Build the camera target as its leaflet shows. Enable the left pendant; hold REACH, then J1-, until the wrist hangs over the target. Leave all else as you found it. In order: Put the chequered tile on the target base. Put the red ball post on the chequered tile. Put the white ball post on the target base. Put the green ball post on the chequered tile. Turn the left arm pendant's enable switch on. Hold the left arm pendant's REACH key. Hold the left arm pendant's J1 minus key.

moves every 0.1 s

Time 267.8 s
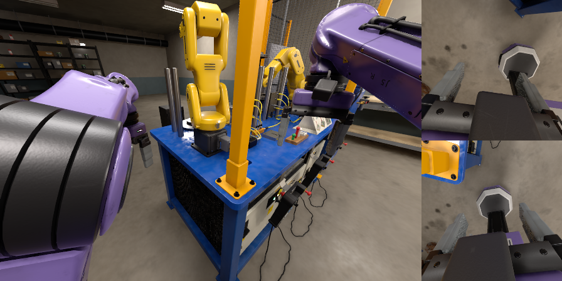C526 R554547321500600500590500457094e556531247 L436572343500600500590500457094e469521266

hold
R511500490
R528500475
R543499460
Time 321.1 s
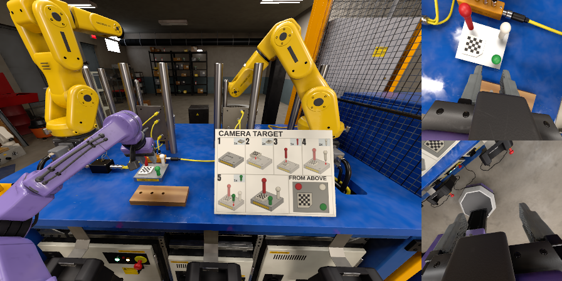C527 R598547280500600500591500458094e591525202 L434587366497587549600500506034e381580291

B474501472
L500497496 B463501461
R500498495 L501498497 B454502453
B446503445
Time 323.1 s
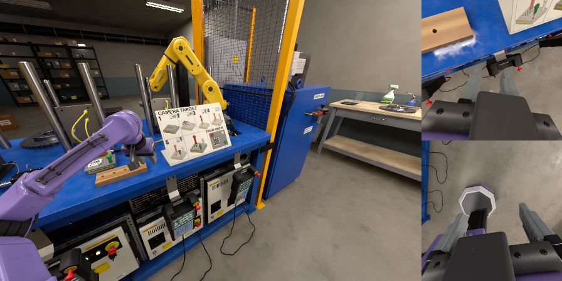C527 R598547280500600500591500458094e591525202 L434587366497588548600500506034e380580290

B474499555
R497498498 L497499497 B469499565
L498500499 B466498574
R500500501 B464498578
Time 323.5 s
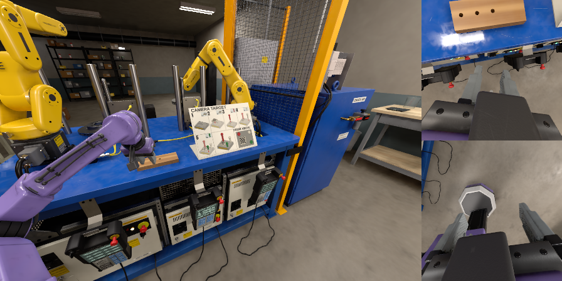C526 R598547280500600500591500458094e591525203 L434587366497587549600500506034e381580291

R500500500 B463497580
B464497577
L500499499 B466498572
B470498563
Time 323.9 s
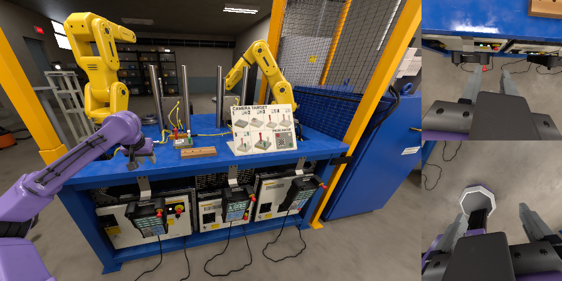C526 R598546280500600500591500458094e592525204 L434587366497587549600500506034e381581291

B474498554
L502500501 B480499542
R501501500 L502500501 B487499526
R502501500 B495499512
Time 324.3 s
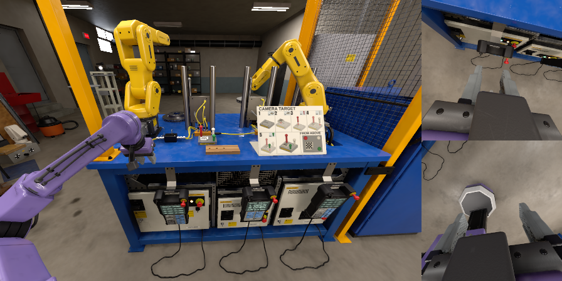C526 R598546280500600501591500458094e592525204 L434587366498587549600500506034e382581292

R503501500 L504501502
R503501501
hold
L499499499
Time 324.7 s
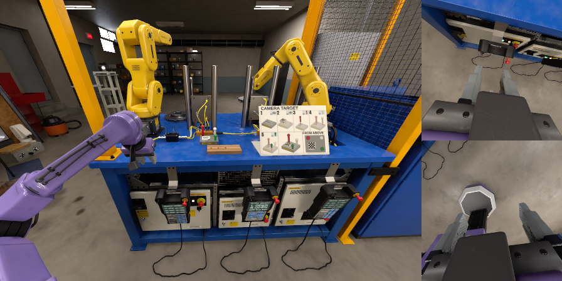C526 R598547280500600500591500458094e591525203 L434587366497587549600500506034e381580291

hold
hold
hold
L504509497500503507500 B500500500
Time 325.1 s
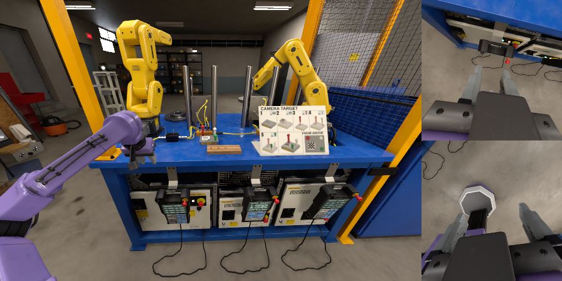C526 R598547280500600500591500458094e591525203 L434587366497587549600500506034e381580291

L506518493499507514500
L509525490499510520500
L510526490499511522497
L511526490499511522500
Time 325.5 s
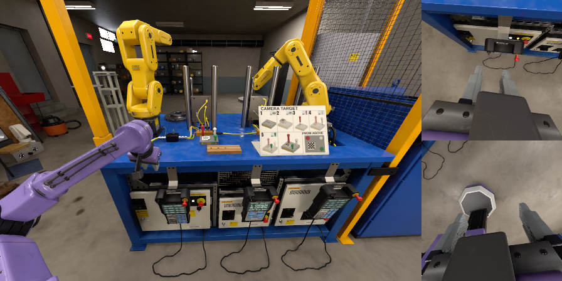C526 R598547280500600500591500458094e591525203 L437594364485586549598519497031e382579292

L510526490499510522500
L510526490499510522500
L510526490499510522500e509492511
L510526490498511522500
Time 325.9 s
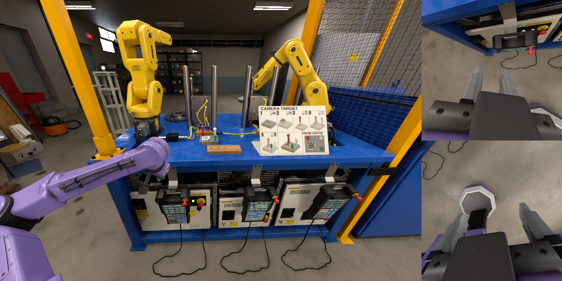C526 R598547280500600500591500458094e591525203 L440603360469580551589544485031e384576295

L509526491498511522500
L507527492499511522500
L505528494499510521497
L502529495499510521500
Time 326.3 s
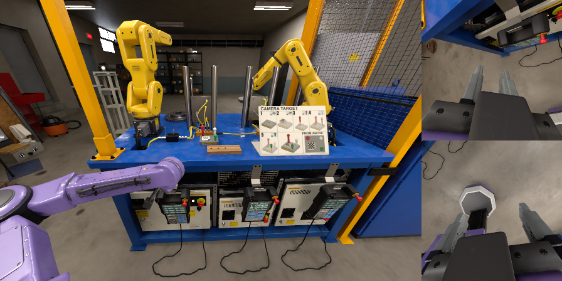C526 R598547280500600500591500458094e591525203 L443612358456571555572564474030e388573299

L501529496499511521500
L499529497499511522500
L498527499499511522500
L496524500499510522500e512500513
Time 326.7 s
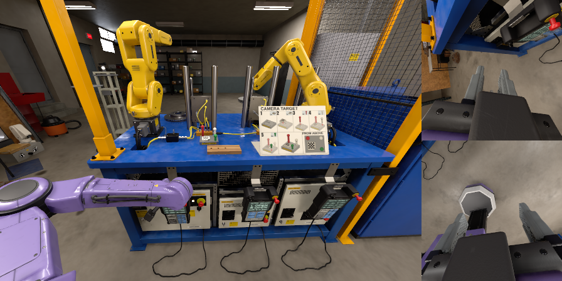C526 R598547280500600500591500458094e591525203 L443622357446559560550580466028e393572304

L496520501498510522500e513502513
L495518501498511522500
L495517502499511522500
L495517502499511521500
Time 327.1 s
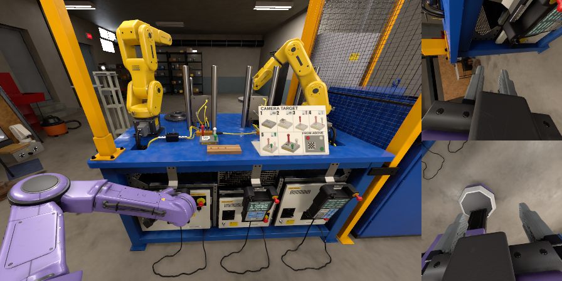C526 R598547280500600500591500458094e591525203 L441628357440545566523589460028e397572308

L495517502499511521500
L494518503499510522500
L493518503499510522500
L493519504499510522500
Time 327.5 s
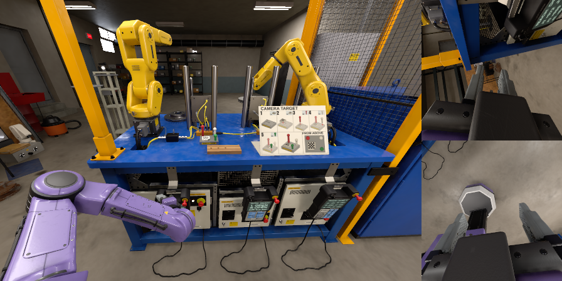C526 R598547280500600500591500458094e591525203 L439634358439530573495591458028e402573312

L493519504499511522503e510509509
L492519504499511522500
L492519504499511522500
L491520505499511522500
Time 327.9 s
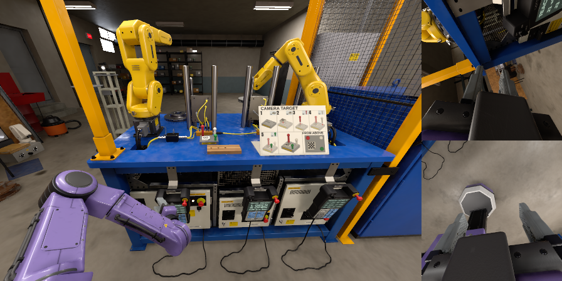C526 R598546280500600500591500458094e591525203 L436640360443516580467585459031e405576315

L491520505498511521500
L491521505498510521500
L491521505498510522500
L491521505499511522500
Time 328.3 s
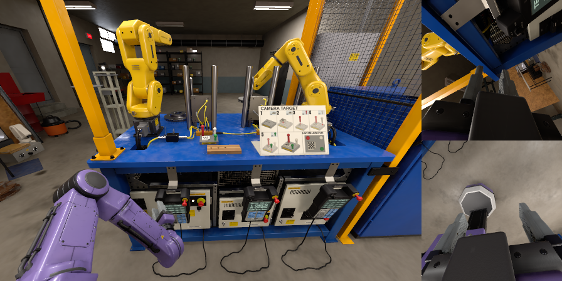C526 R598546280500600500591500458094e591525203 L433647362450504587442573464031e411578318

L491521506499511522500e516512509
L491521505499511521500
L492522505499510522500
L492522505499511522500
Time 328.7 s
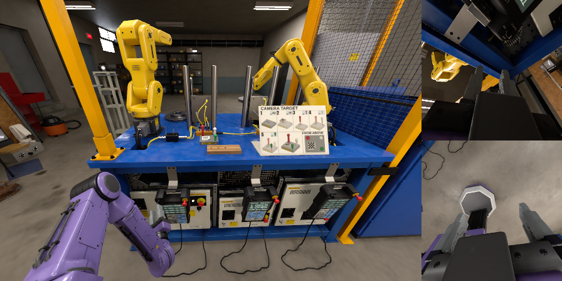C526 R598546280500600500591500458094e591525203 L430655364462493592421554472031e417582321

L492522505498511522500
L492522505498511522500
L492523505498510521500
L492523505499510521500
